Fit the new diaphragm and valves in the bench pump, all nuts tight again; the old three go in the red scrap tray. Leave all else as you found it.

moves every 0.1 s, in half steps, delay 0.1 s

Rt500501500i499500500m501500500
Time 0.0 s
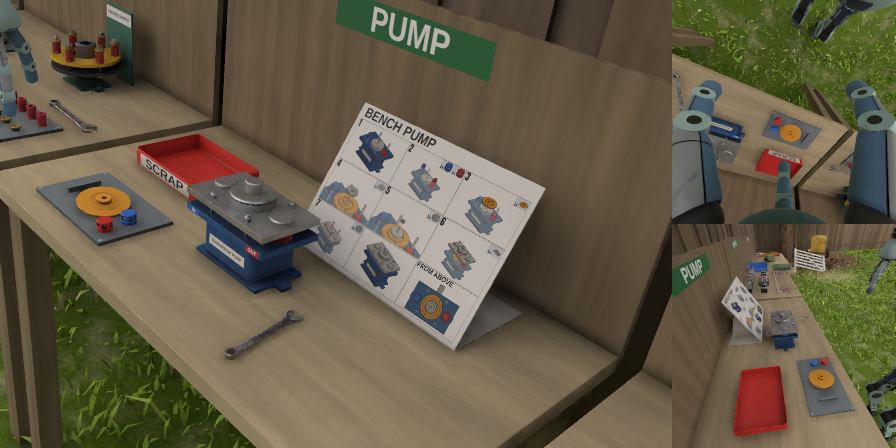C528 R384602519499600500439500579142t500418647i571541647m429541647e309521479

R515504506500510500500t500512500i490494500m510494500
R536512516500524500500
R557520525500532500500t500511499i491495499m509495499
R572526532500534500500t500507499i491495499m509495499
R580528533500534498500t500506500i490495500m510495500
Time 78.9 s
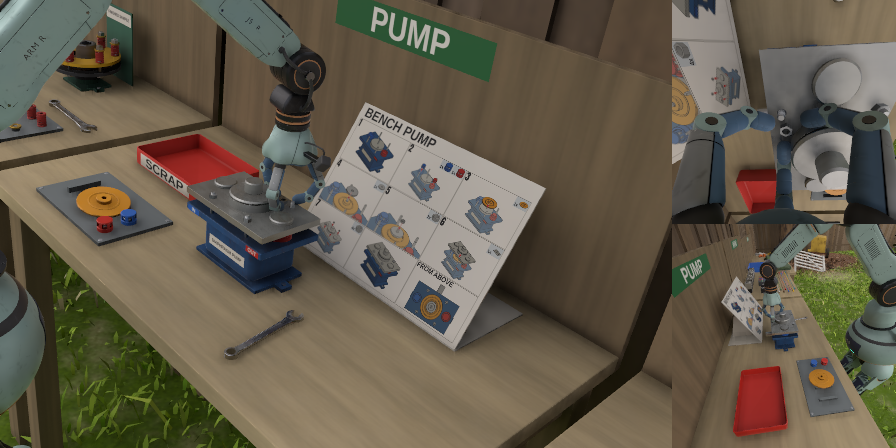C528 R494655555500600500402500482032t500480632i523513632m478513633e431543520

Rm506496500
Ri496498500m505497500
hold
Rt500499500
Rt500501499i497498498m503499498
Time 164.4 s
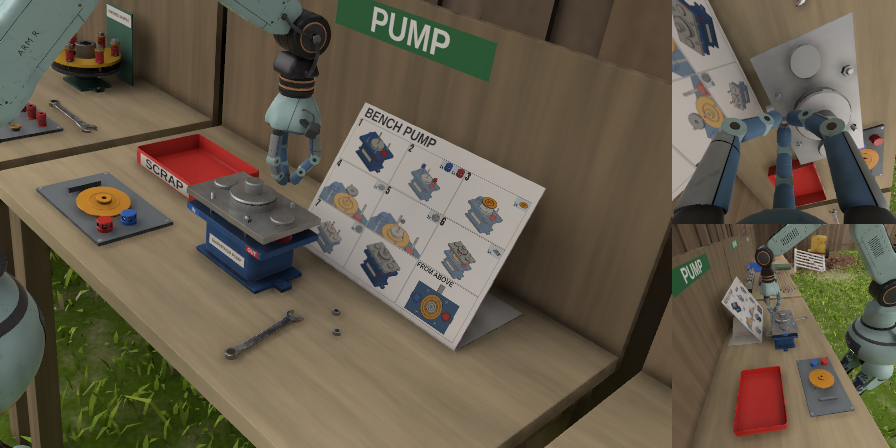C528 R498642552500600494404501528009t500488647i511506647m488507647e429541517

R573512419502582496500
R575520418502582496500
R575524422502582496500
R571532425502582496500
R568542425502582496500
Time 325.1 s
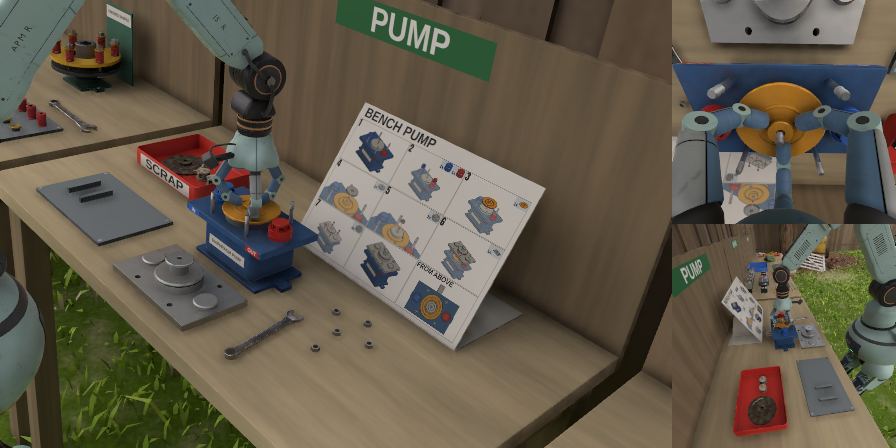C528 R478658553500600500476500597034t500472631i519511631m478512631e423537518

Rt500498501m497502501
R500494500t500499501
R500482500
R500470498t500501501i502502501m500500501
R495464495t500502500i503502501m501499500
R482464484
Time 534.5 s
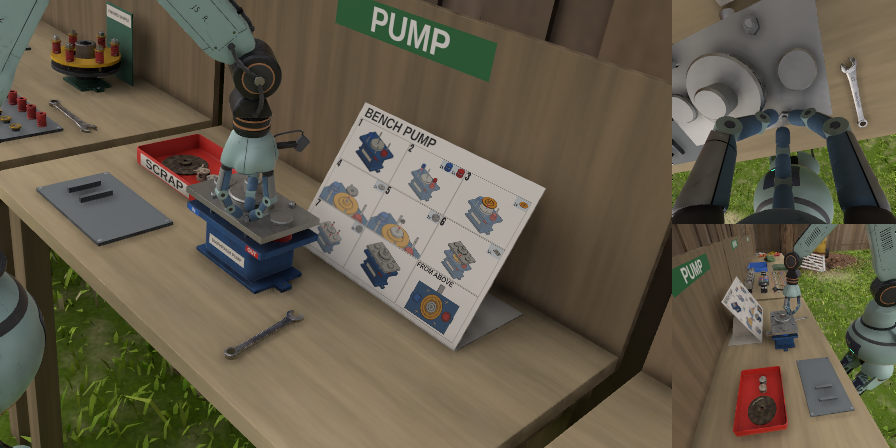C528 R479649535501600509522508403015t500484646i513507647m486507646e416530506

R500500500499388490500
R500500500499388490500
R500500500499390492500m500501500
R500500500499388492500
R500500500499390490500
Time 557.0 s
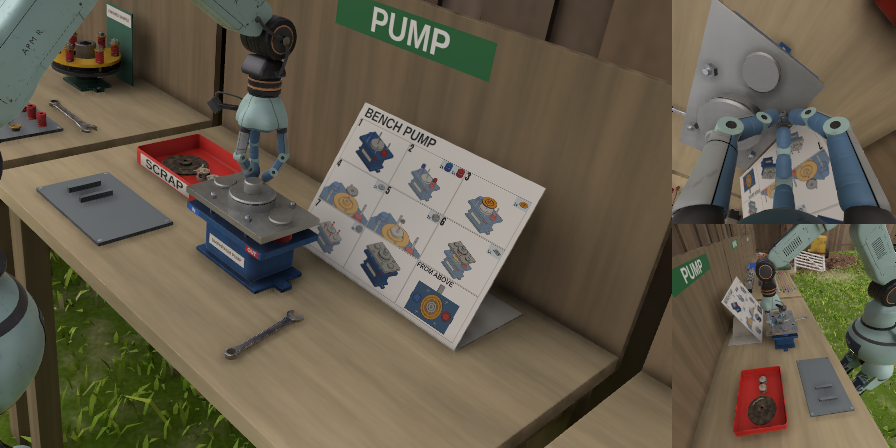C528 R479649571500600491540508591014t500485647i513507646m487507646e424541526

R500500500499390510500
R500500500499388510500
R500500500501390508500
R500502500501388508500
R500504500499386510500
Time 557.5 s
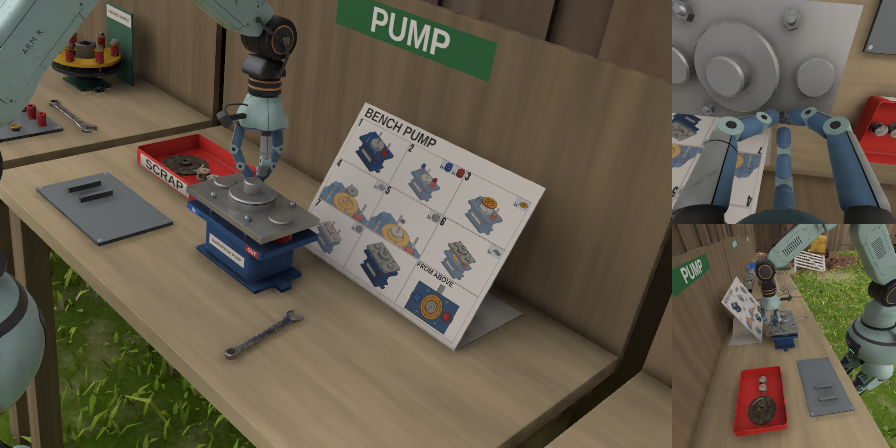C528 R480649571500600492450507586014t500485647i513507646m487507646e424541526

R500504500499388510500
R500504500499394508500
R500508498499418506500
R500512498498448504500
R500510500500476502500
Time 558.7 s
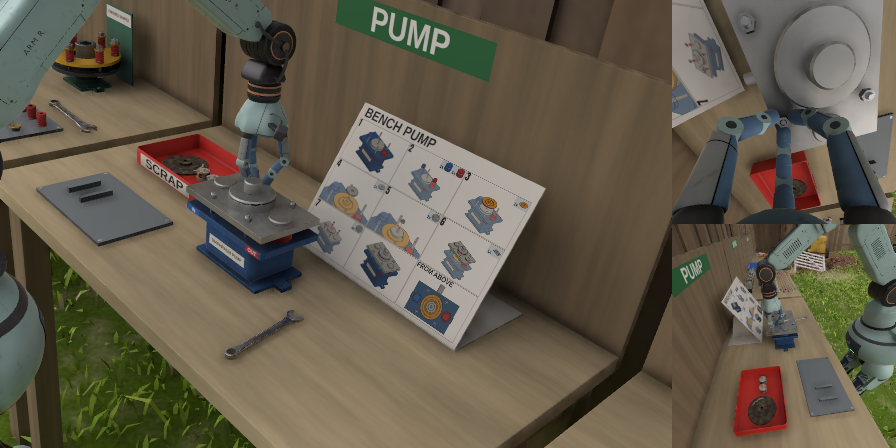C528 R480651571500600491401501510011t500487648i512507648m489507647e425542527

R498502500500526498500i499500499m505497500
R498502500500540496500t500506498i494497497m503498498
R500502500499568494500t500509497i492496496m505497497
R500502498499596492500m504497497
R500502498501608492500
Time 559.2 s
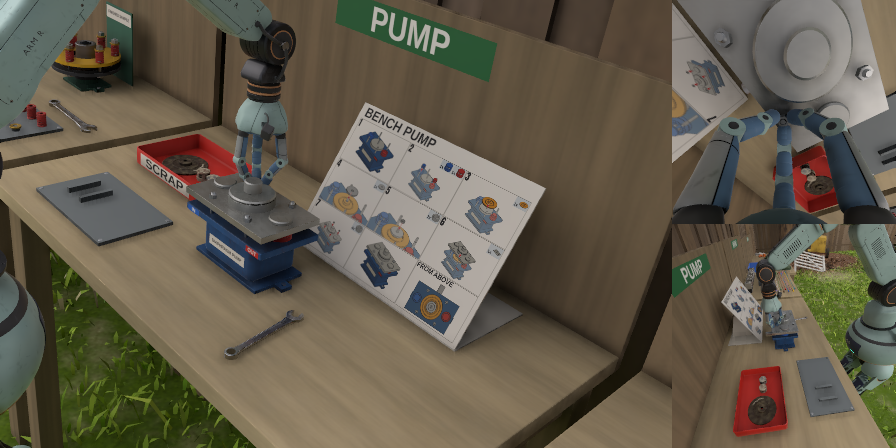C528 R480651571500600491413504550009t500487648i511506647m490506647e425542527

R498502500501612490500m505496497
R498502500501612490500i494496497
R498502500501612492500
R498502500501612492500
R498502500499612490500
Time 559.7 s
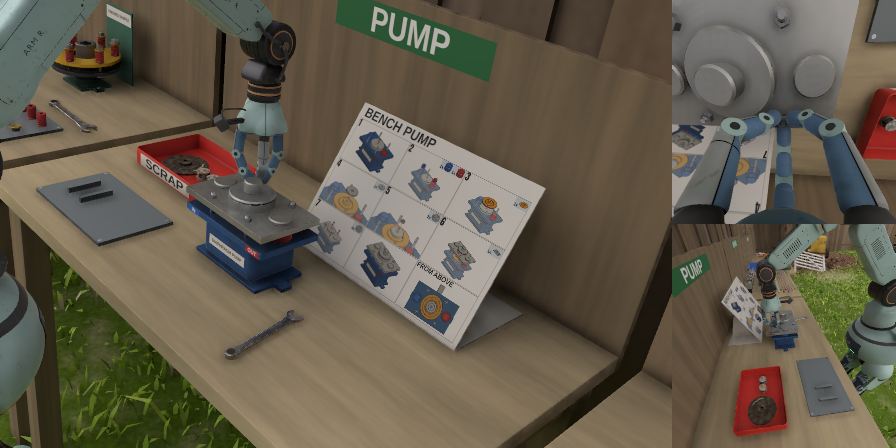C528 R480651571500600492511508599009t500487647i510506647m489506647e425542527

R498502500499610490500
R500502500501612490500i496496497
R500502500501612492500
R498502500501612492500
R498502500501612490500
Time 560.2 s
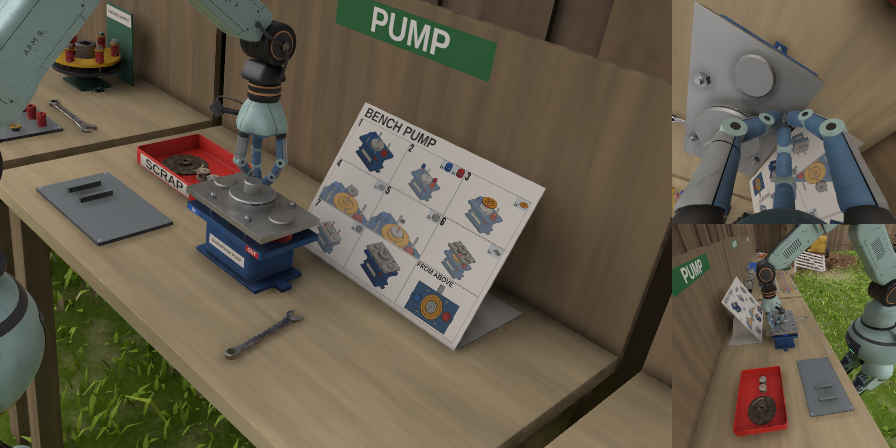C528 R480651571499600491591504540009t500488647i510506646m489507647e425542527

R498502500501610490500
R500502500501612490500
R500502500501612490500i494496498m507494496
R500502500501610490500
R500502500501610492500
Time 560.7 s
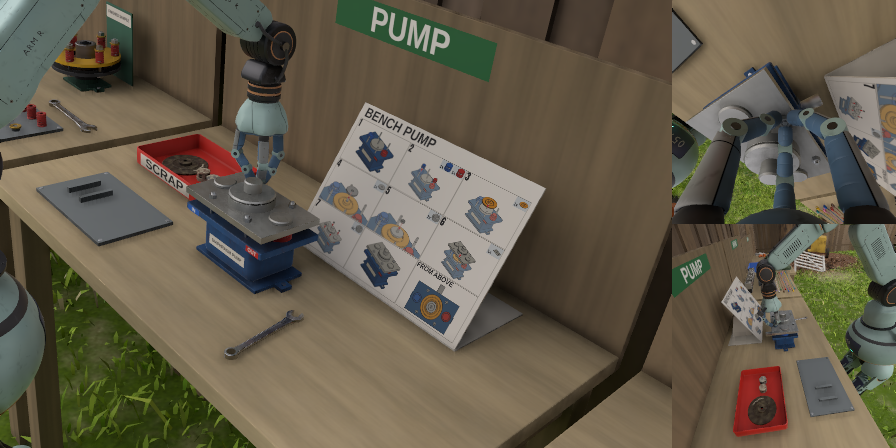C528 R480651571500600491587496450009t500488647i512506647m492509647e425542527

R498504500501612492500i493497497m503491497
R500504502501612490500
R500504502501612490500
R500504500501612490500
R500502500501612490500
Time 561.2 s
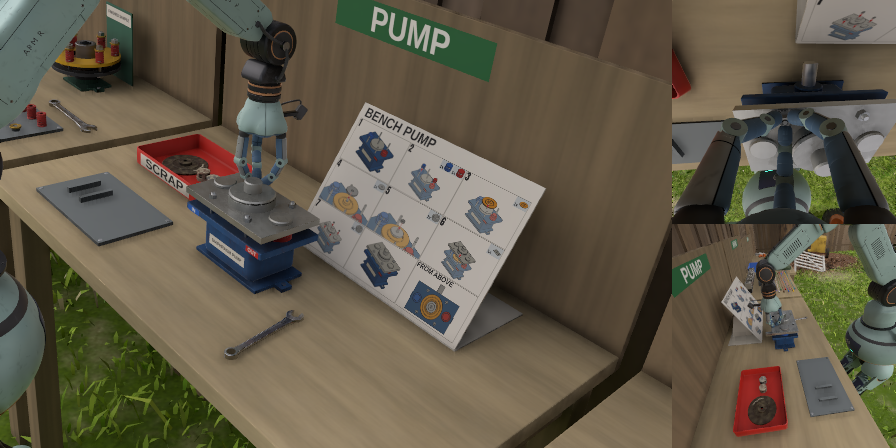C528 R480651571500600491501491400009t500489647i512507648m491507647e425542527

R500504500499604492500
R498504500500566496500
R498504500500524498500
Rt500505498i492497496
hold
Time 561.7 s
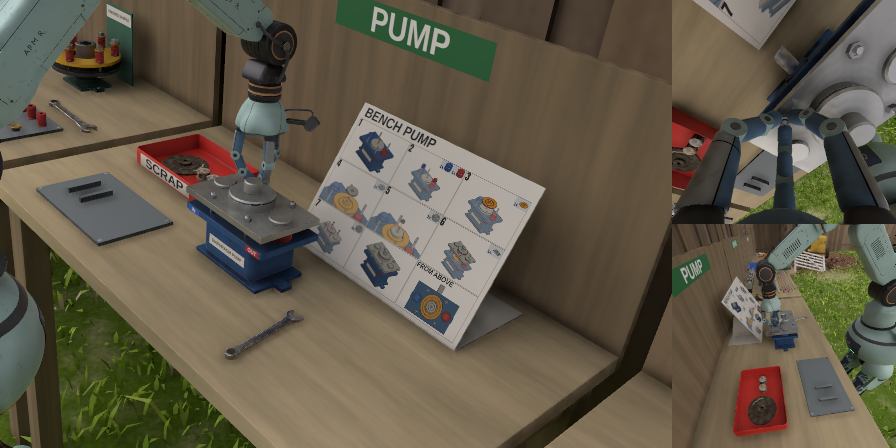C528 R480651571500600492443493418009t500488647i512506648m491507646e425542527

R500502500t500504498i493498497m503495497
R500498500500492500500t500501499i498499499m501498499
R498492500500478502500t500499500i501500500m499501500
R498490500498442504500t500497500i503501500m497502500
R500494500499408508500i503502500
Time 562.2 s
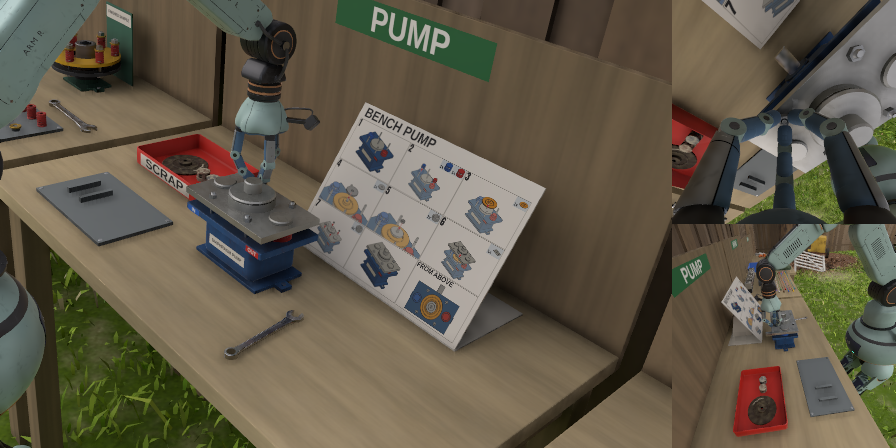C528 R479650571500600491461492408011t500487647i513507648m490507646e424542527

R500496502499392510500
R502496502499390510500i501501499m498500500
R500498500499388510500i499500499
R500500500501390510500
R500500500501388510500
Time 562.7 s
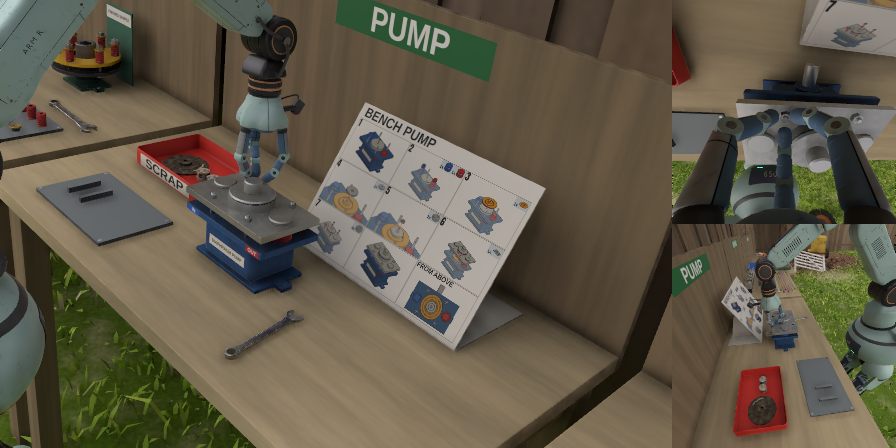C528 R479649571499600491559493420015t500485647i514508647m487508646e424542527

R500500500499390508500
R500500500499388508500
R500500500499388510500
R500500500499390510500
R500500500499388510500
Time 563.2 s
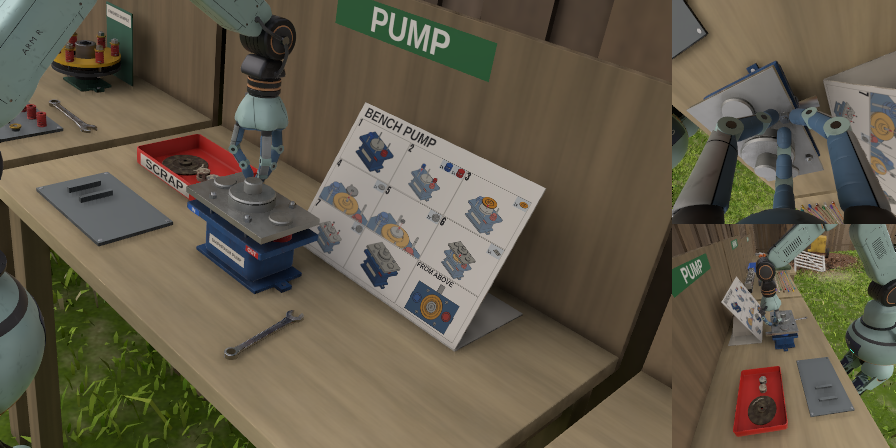C528 R479649571500600491600500501015t500485647i514508647m487508646e424542527

R500500500499388510500
R500500500499388510500
R500500500499388510500
R500500500499390510500
R500500500499390510500
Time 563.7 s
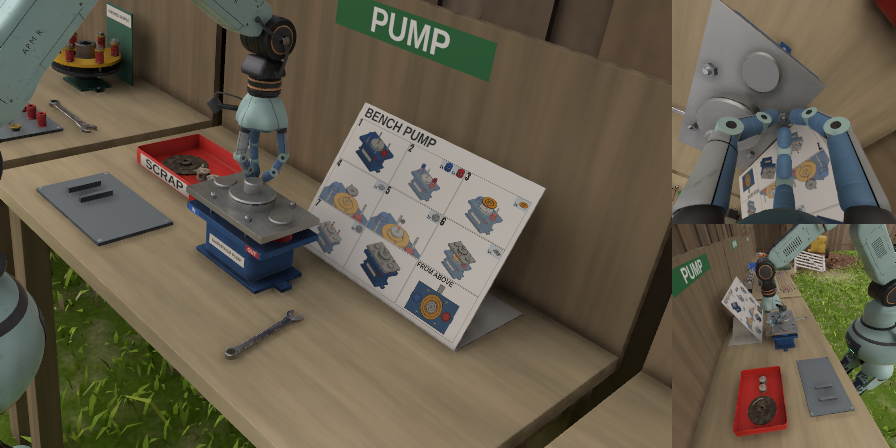C528 R479649571500600491540508591015t500485647i514508647m487508646e424542527

R500500500499390510500
R500500500501388510500
R500502500501388510500
R500502500499388508500
R500504500499390508500
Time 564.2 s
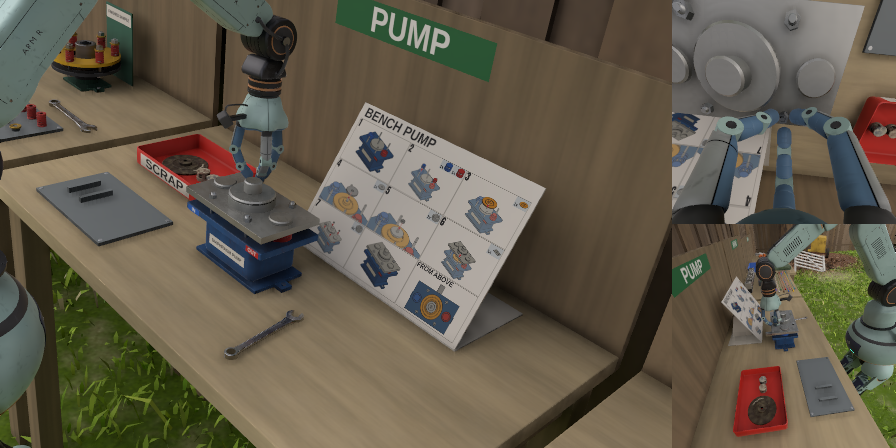C528 R480649571500600491441507580015t500485647i514508647m487508646e424542527

R500504500499388510500
R500506498499392510500
R500508498501418506500
R500510500500448504500
R500508500500476502500
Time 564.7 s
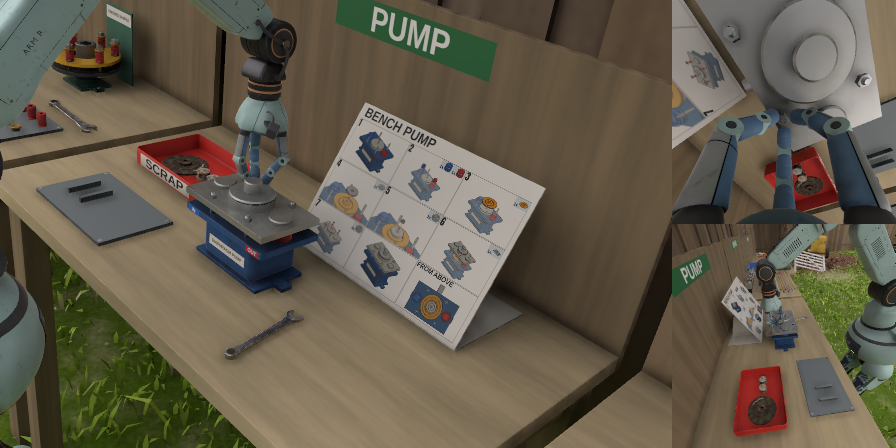C528 R480651571500600492401501515015t500485647i514508647m487508646e425542527

Rt500500499
hold
Rm499500501
Rt500505500i495497500m503498501
R500502500498508500500t500504500
R500502498498516498500t500499500m503498501
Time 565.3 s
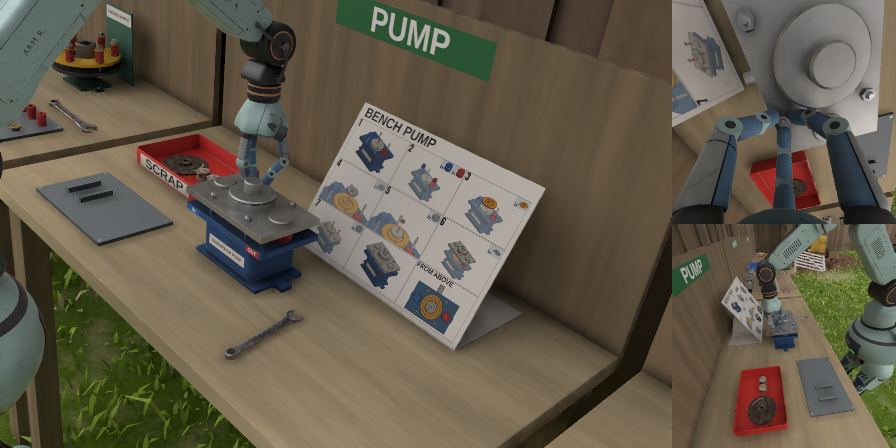C528 R480651571500600491401501511011t500486647i512507648m490506646e425542527

R500502498500528498500i499500499m504498500
R500502500500540496500t500504498i495497497m502498498
R500504500499568494500t500508497i493496496m504497497
R500504500501598492500m504497497
R500502498501610492500t500506498i493497497
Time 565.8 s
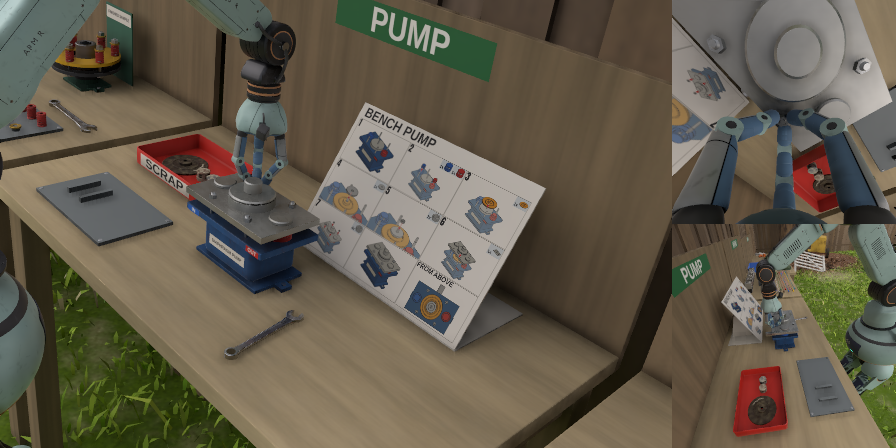C528 R480651571500600491418505557009t500486646i511506647m491506646e425542527

R500502498501614490500
R500502500499614490500
R500502500501614492500
R500502500501612492500
R498502498501614490500
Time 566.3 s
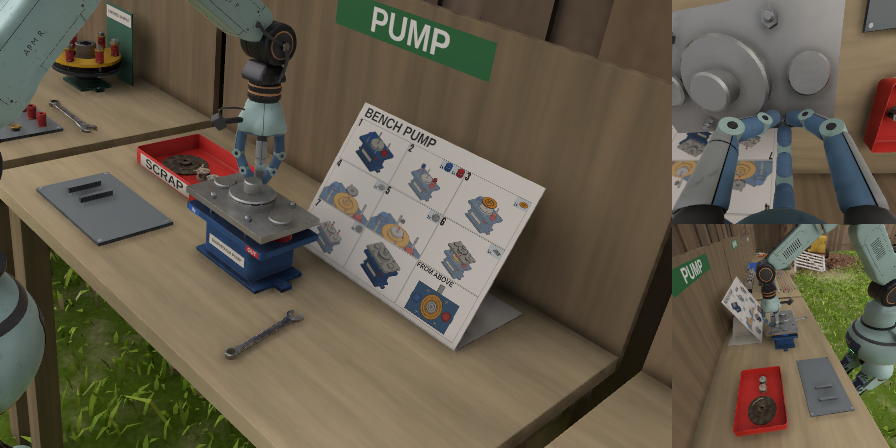C528 R480651571500600492510508599009t500486647i510506646m490507646e425542527

R498502500499612490500
R498502500499612492500
R500502500501614492500
R500502498501614490500
R498502498501614490500
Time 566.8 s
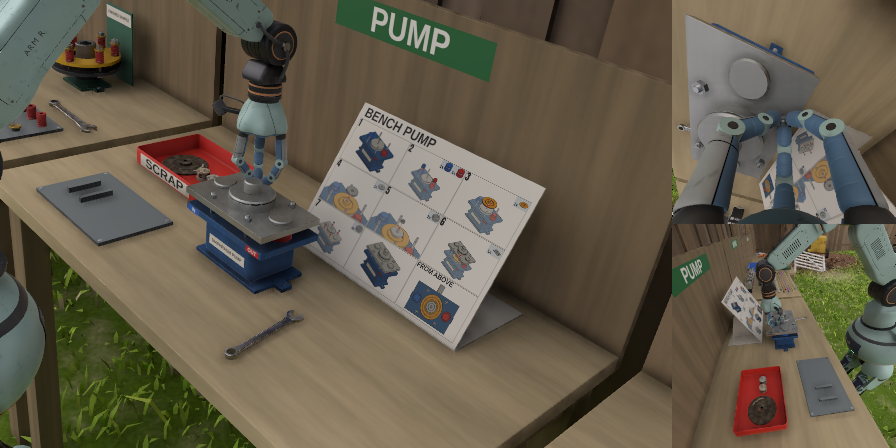C528 R480651571500600491591504541009t500487646i510506646m489507647e425542527

R498502500501614490500m507496496
R498502500499612490500
R498502498499612492500
R498502498501612492500i494498498m506496497
R498504500501614490500
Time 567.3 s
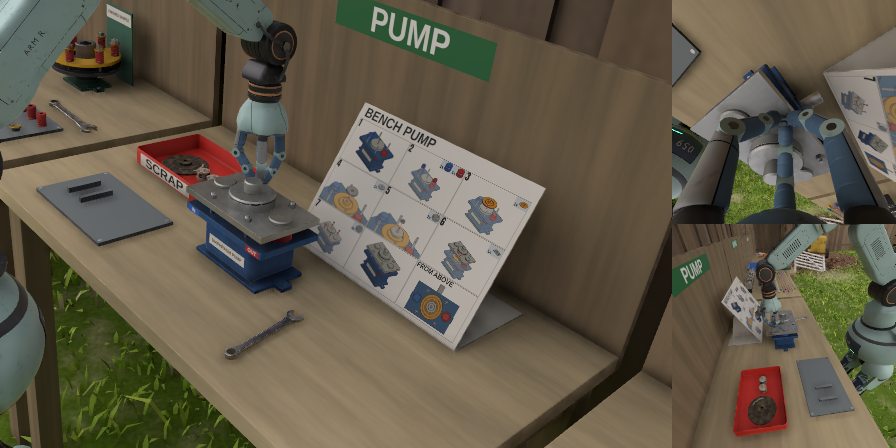C528 R480651571500600491582495443009t500487646i511507647m492508646e425542527

R498504500501614490500
R498504500501612490500
R498504500501614490500
R498504500501614490500
R498504500501614492500i492497496m503495498
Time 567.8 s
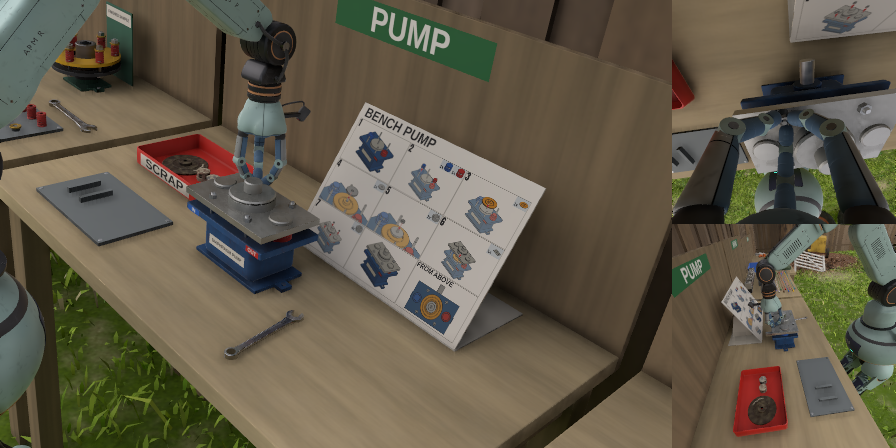C528 R480651571500600491491491401009t500488646i511507648m492508646e425542527

R498504500501606492500
R498504500499566494500
R498504500500524498500
hold
hold
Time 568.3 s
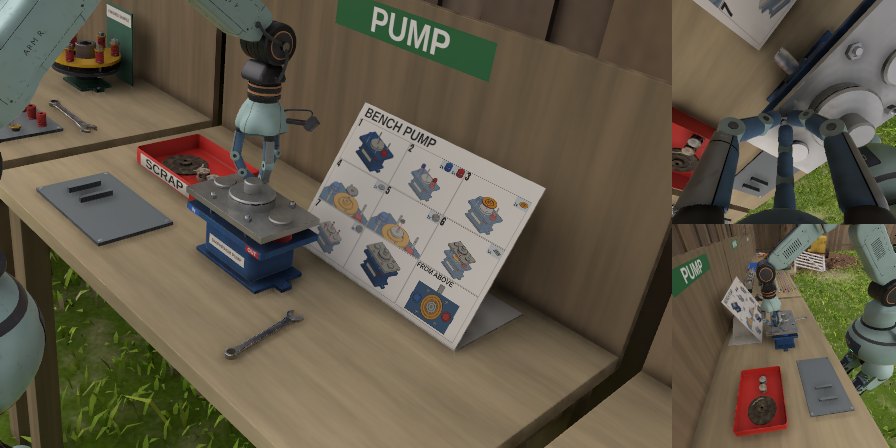C528 R480651571500600492444493418008t500487646i511507647m492507645e425542527

R498498502500494500500t500502499i496499498m501498499
R498492502500480502500t500501500i500500501m501500500
R498492502499444506500t500498500i502501500m498501500
R500494500499410508500t500497500
R500496500499392508500i503501499
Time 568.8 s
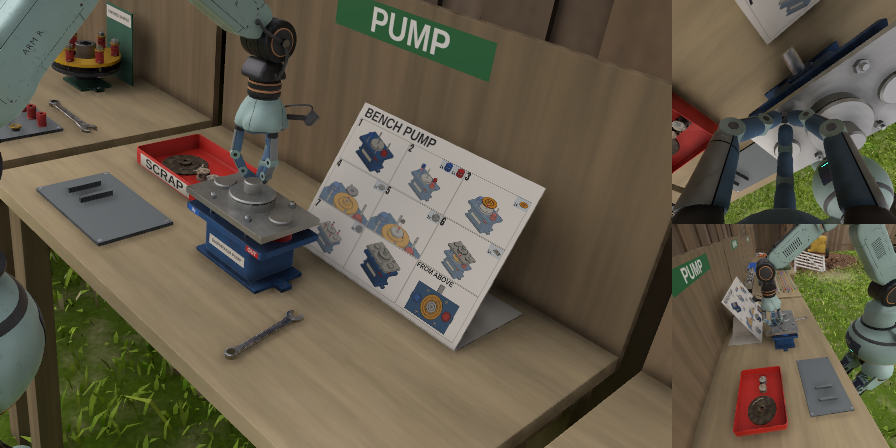C528 R480650571500600491490491401011t500486646i512508647m490508645e424542527

R500496500499388510500m497500501
R500498500499390510500m497500501
R502498500501388510500
R500498500501388510500
R500500500499390510500
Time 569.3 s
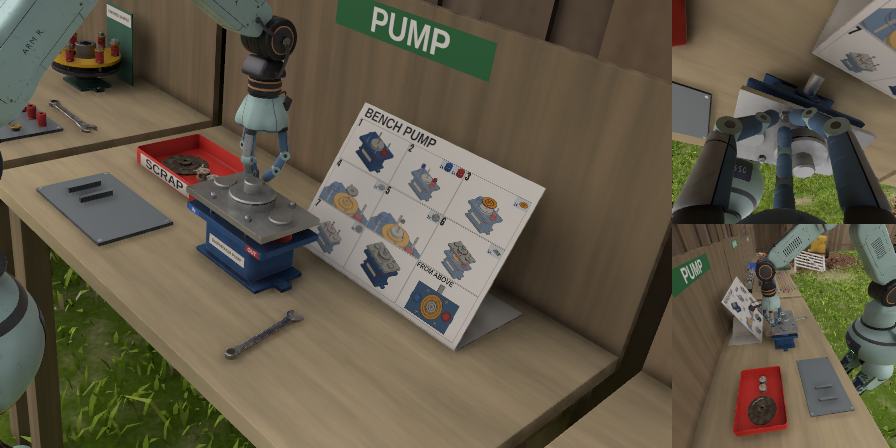C528 R480649571500600491575495434014t500485646i514508647m488508646e424541526

R500502500499388510500
R500502500499388510500i500499500m499500500
R500500500499388508500
R500500500501390508500
R500500500499390510500
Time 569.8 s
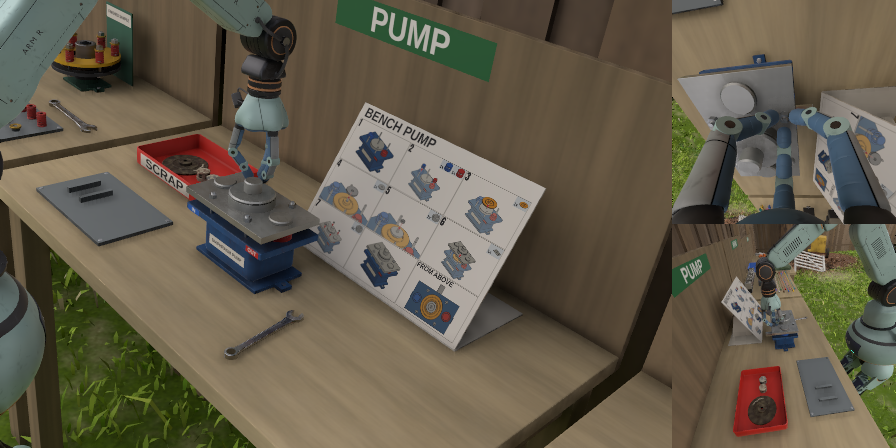C528 R480649571500600492591503541015t500485646i514508647m487508646e424541526

R500500500499390510500
R500500500499388510500
R500500500499388510500
R500500500499388510500
R500500500499390510500
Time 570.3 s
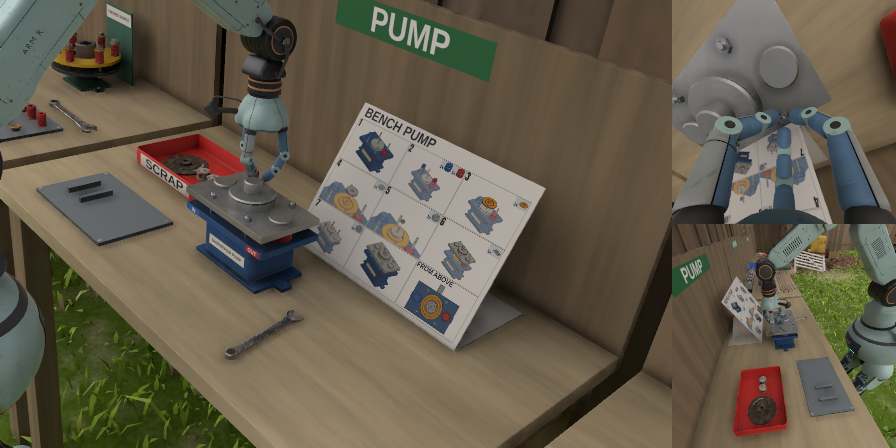C528 R480649571500600491520509598015t500485646i514507647m487508646e424542527

R500500500499390508500
R500500500499390508500
R500502500499388510500
R500504500499388510500
R500504500501390510500
